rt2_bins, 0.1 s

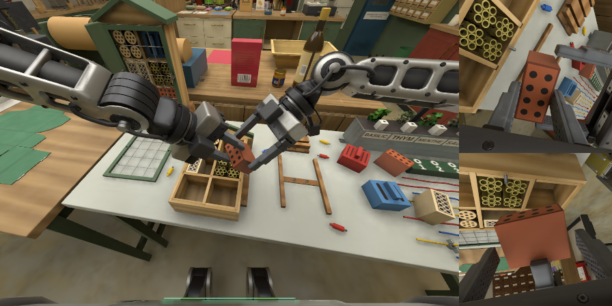R 364 -40 180, -20 67 -71, -96 -29 0, 91. L 353 -7 182, 20 -68 -71, 20 -68 71, 36. Base. Head 0 49. Camera 118 0 443, 66 0 -75, 0 -100 0

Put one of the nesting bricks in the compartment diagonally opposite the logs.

0 129 123 133 128 128 128 45 128 128 128 128 128 128 193 128 128 128 128 128
